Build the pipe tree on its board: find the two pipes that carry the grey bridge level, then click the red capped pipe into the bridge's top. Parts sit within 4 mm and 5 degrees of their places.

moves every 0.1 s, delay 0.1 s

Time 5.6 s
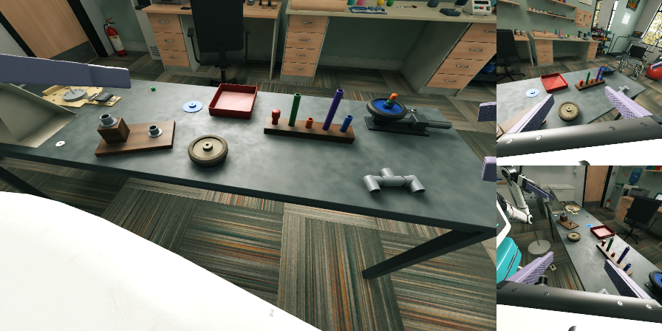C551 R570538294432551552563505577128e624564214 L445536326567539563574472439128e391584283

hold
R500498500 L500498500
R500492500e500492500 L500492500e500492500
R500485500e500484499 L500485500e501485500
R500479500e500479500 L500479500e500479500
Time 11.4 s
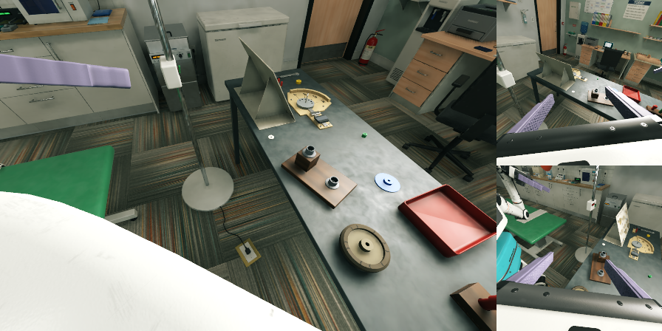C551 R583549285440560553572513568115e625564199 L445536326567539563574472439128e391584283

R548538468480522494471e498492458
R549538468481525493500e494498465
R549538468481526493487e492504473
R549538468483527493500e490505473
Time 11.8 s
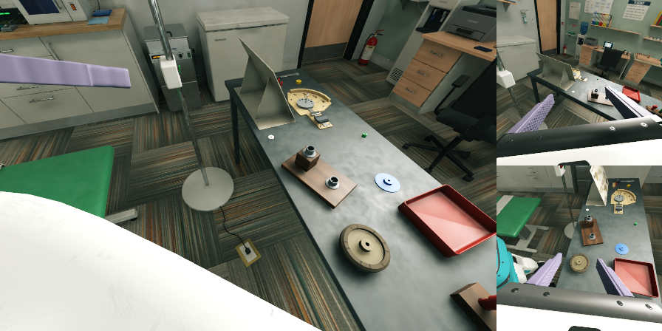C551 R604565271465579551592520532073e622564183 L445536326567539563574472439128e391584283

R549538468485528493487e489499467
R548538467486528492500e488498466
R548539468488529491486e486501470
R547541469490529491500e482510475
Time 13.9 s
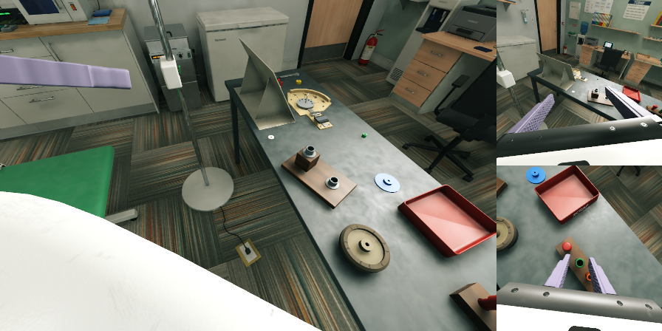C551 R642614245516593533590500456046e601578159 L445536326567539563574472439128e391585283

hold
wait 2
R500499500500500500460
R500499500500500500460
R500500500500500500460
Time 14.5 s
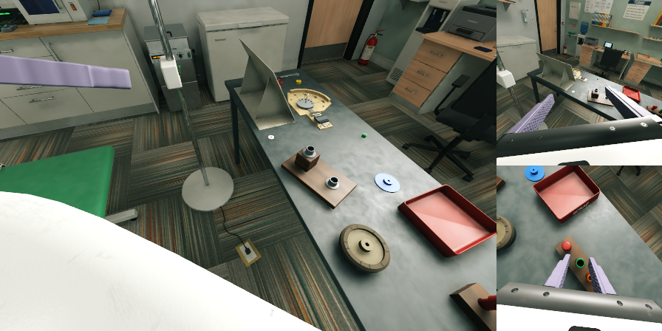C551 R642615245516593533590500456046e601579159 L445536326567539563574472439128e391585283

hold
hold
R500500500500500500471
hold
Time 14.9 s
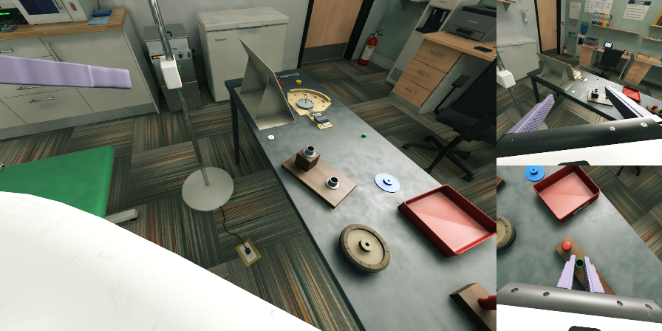C551 R642615245516593533590500456019e601579159 L445536326567539563574472439128e391585283

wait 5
R500489500
R499478501
R492473503
R482473508
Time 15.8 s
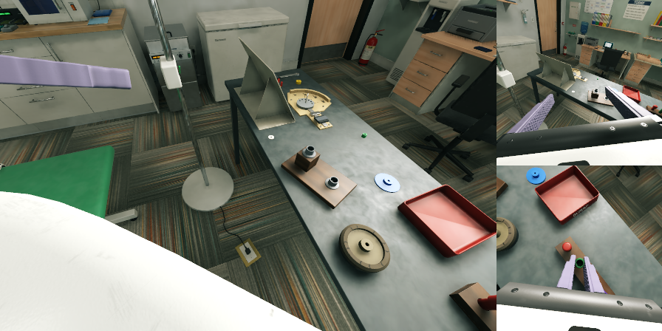C551 R642609245516593533590500456019e603577160 L445536326567539563574472439128e391585283

R468476518
R456481528500499500500
R451485537
R453489539
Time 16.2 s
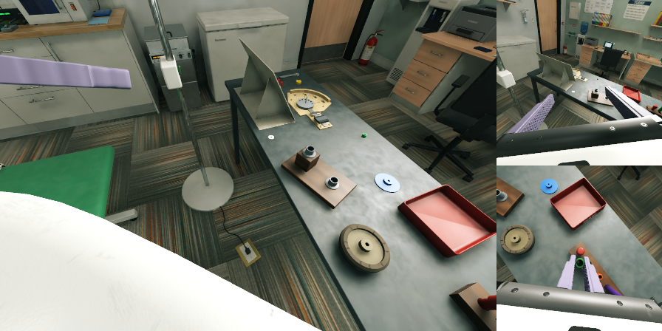C551 R627600255517593533590499456019e613569167 L445536326567539563574472439128e391585283

R466493529e529457520
R480496518501499501500
R487498513
R488499513501499501500e510472510
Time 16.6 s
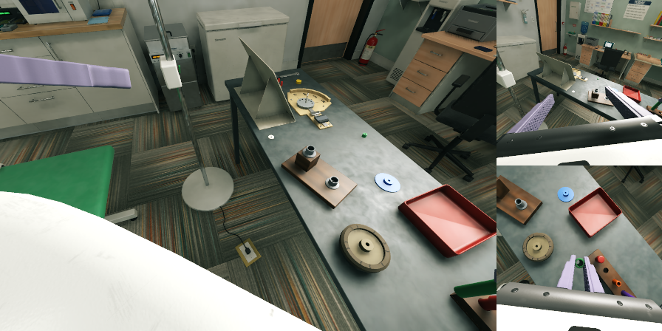C551 R614597265517593533590499457019e623551174 L445536326567539563574472439128e391584283

R489499511e508475510
R489498510500500501500e506495514
R489498511e504515519
R488498513e503525523
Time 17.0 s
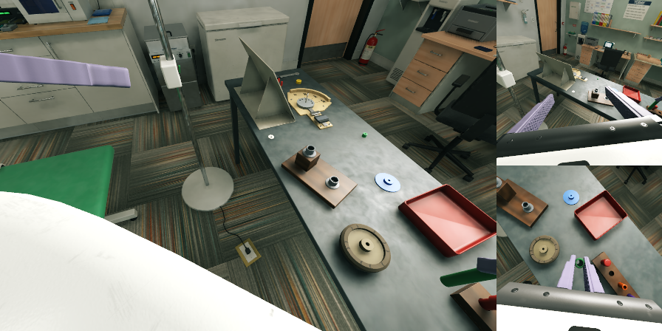C551 R609596270516593533590500457019e626548180 L445536326567539563574472439128e391584283

R481498520e500540541
R471497530500499500500
R465496538e493533571
R462497544e493509572
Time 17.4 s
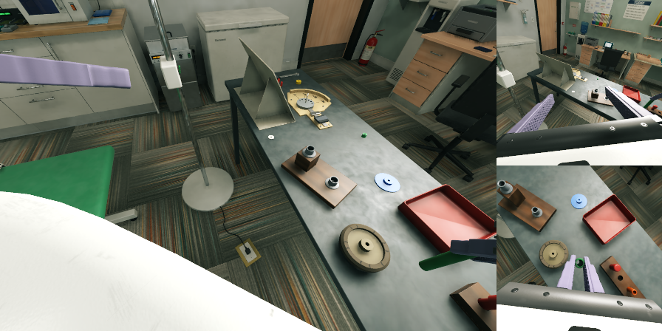C551 R601595278515593533591501458019e625562196 L445536326567539563574472439128e391584283

R461497550501499500500e492491570
R463498554e491481564
R467499556501499500500e487478558
R473501559501499500500e480486553
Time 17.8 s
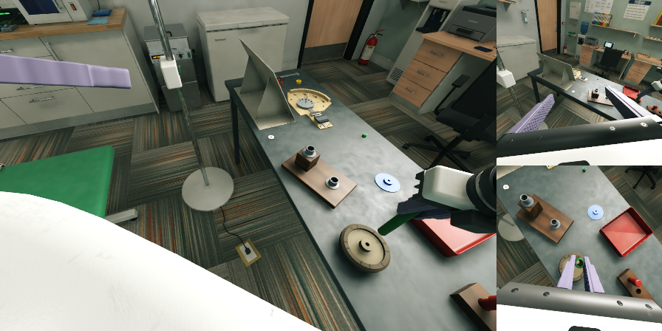C551 R585594299516593533591499458019e622561227 L445536326567539563574472439128e391584283

R478502562
R484505563501499501500
R490507562
R496510555502499501500
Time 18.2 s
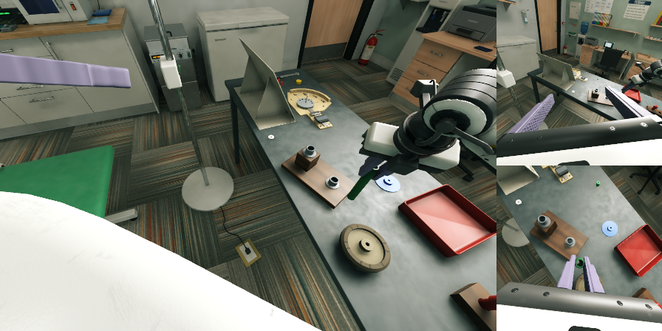C551 R575596329516593532591499459019e607555253 L445536326567539563574472439128e391584283

R500512543502499501500
R502513527
R502511514
R502507505
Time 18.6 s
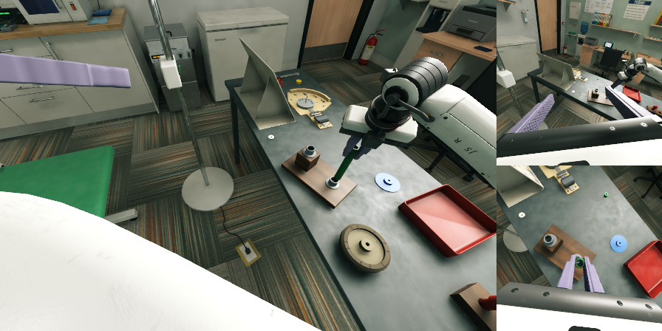C551 R574600345515593533592499460019e601555259 L445536326567539563574472439128e391584283

hold
R501500500
hold
hold
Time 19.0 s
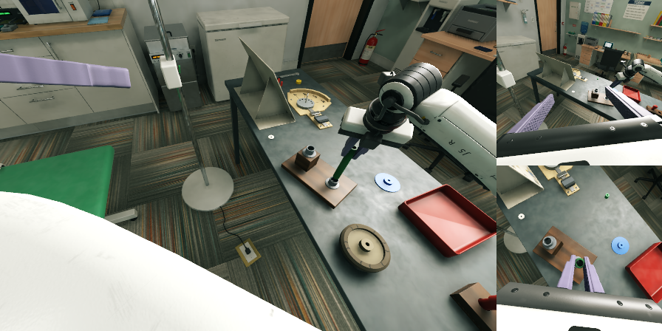C551 R575601345515593534592500460019e601556259 L445536326567539563574472439128e391584283

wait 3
R499507499
R499513499
R500516499
R500516500
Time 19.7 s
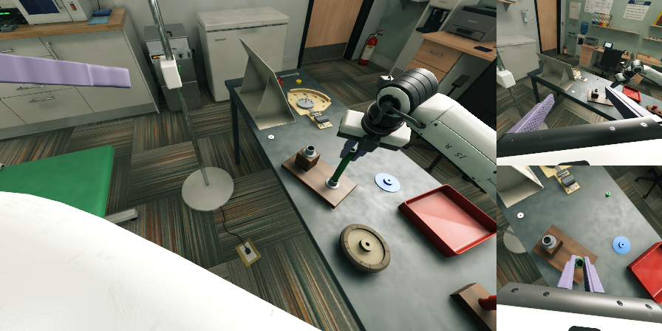C551 R574605345515593534592500460019e601558258 L445536326567539563574472439128e391584283

R500514500
R499512500
hold
R500503500
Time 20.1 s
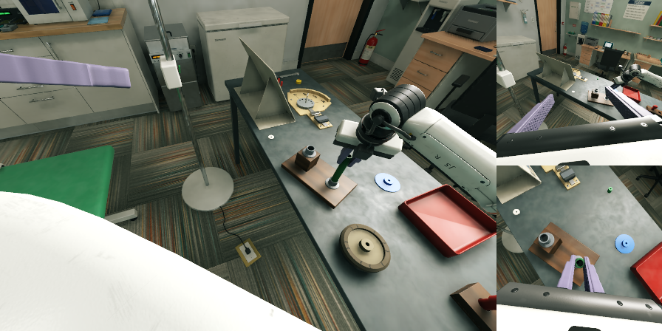C551 R574610345515593534592500460019e601560258 L445536326567539563574472439128e391584283

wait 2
R500502500500500500519
R500501500500500500527
R500500500
hold
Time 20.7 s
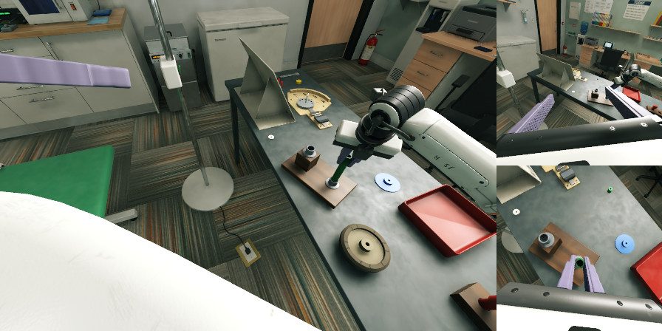C551 R574610345515593534592500460021e601560258 L445536326567539563574472439128e391584283

hold
hold
hold
hold
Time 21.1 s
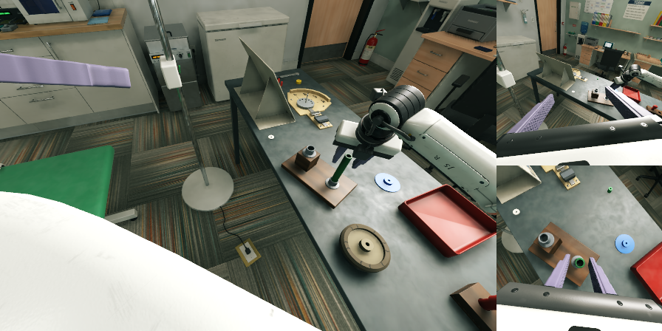C551 R574610345515593534592500460046e601560258 L445536326567539563574472439128e391584283

hold
hold
hold
R499488498
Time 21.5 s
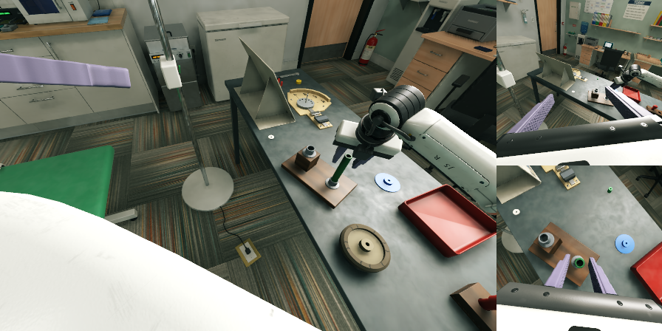C551 R574610345515593534592500460046e601560258 L445536326567539563574472439128e391584283

R499475494
R502459488
R508450481
R516450470500499500500
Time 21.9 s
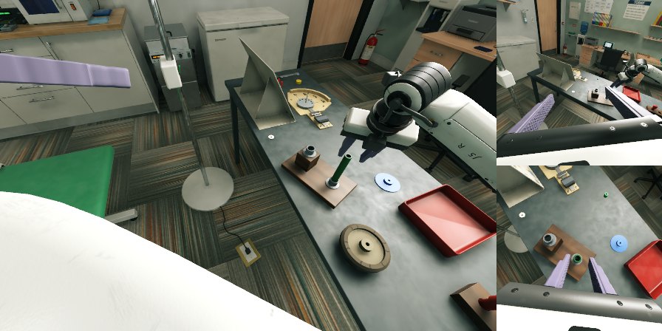C551 R575597341515593534592500460046e603556257 L445536326567539563574472439128e391584283

R522457460499498500500
R528465452499498500500e534479464
R530473448499497500500e538475452
R532479445499497500500e535478445
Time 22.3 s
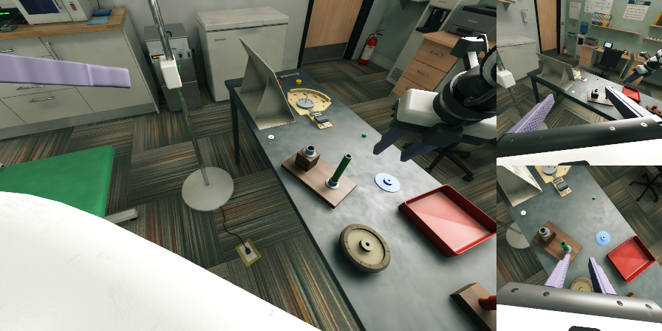C551 R586578321514592535593500463046e619545241 L445536326567539563574471439128e391584283

R533484444499498500500
R533488444499498500500
R533491443499497500500
R534494443499497500500
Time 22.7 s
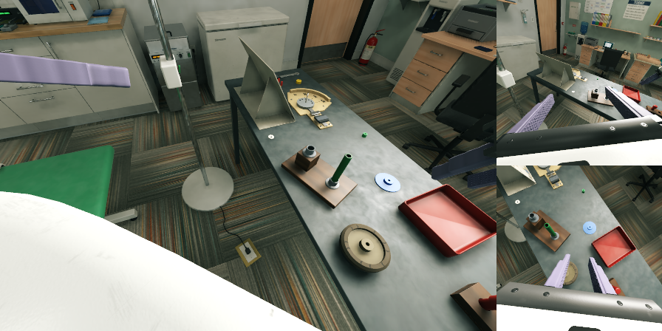C551 R601572296513592536594500467046e629540214 L445536326567539563574472439128e391584283

R535496443499498500500
R535499443499498501500
R534501443499497501500
R534502443500497500500
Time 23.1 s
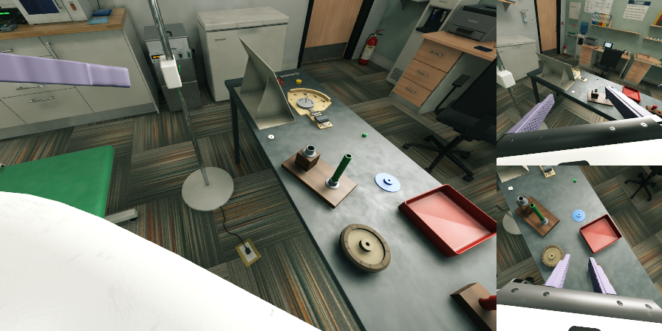C551 R615571272511592537596500471046e627535179 L445535326567539563574472439128e391584283

R534504443500498499500
R534507443499498500500
R535510444499498500500
R535513445500498500500e459492457
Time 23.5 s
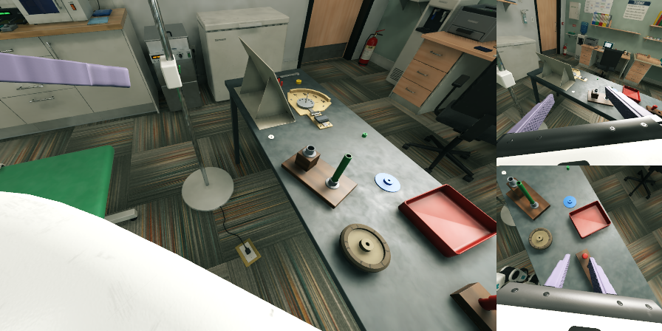C551 R630574247510592537597500474046e609525150 L445536326567539563574472439128e391584283

R534516445500497500500e463498466
R533520446500497499500e468500475
R532525448499498499500e474505480
R530530451499498499500
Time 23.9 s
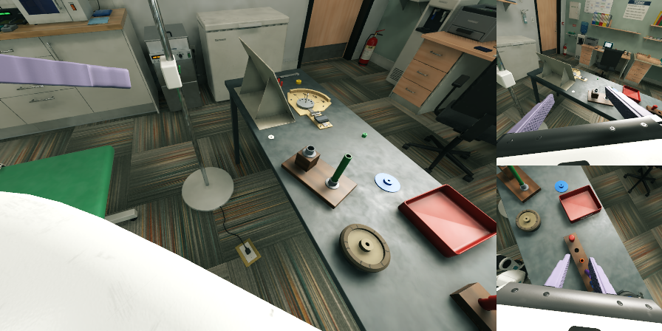C551 R643581226509592538597500477046e597524139 L445536326567539563574472439128e391584283

R528537454500497500500
R524545461
R520551468499498499500
R514551478e502513500
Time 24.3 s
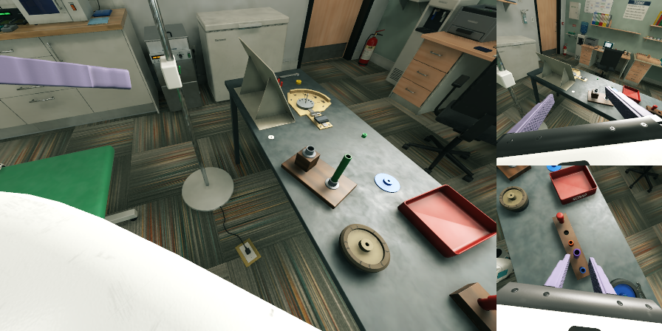C551 R654599208507592539598501481046e591528135 L445536326567539563574472439128e391585283

R508545488
R503533495
R501520498
R500509499
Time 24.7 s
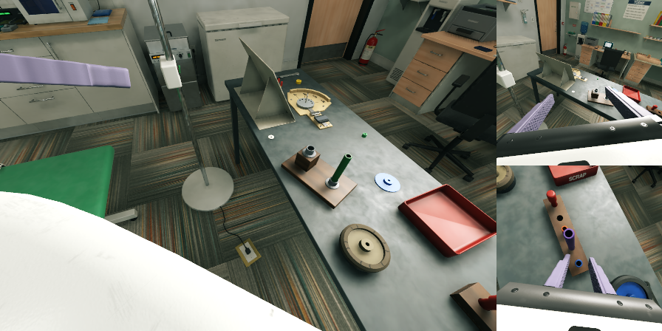C551 R657616203507592539598500482046e593533136 L445536326567539563574472439128e391584283

hold
hold
hold
R500508500
R500517500
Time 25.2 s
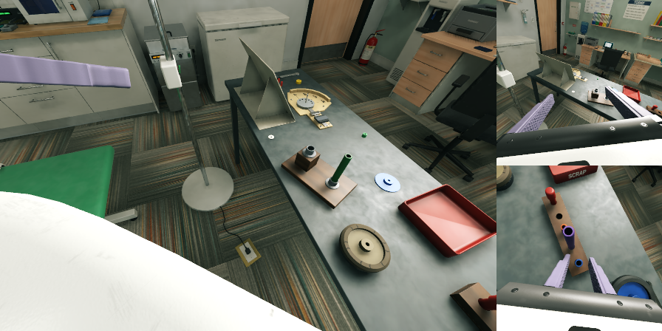C551 R657617203507592538598500481046e593533136 L445536326567539563574472439128e391584283

R501521501501500500500
R501520501e504508502
R500518500e504507502
R500514500e503506503
